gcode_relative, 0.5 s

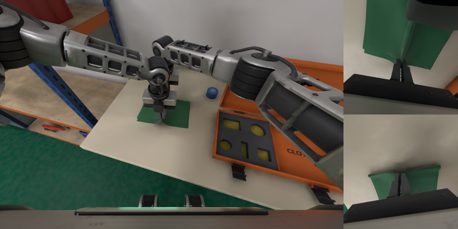R 538 26 47, 0 0 -100, -10 -99 0, 4. L 415 39 46, 1 0 -100, -11 -99 0, 4. Base. Head 0 54. Camera 113 0 465, 59 0 -81, 0 -100 0

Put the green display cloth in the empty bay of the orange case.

T1 G91 G1 X0.1 Y0.4 Z2.5 A0.0 B0.0 C0.0 S0.0
T2 G91 G1 X0.2 Y0.1 Z1.8 A0.0 B0.0 C0.0 S5.6
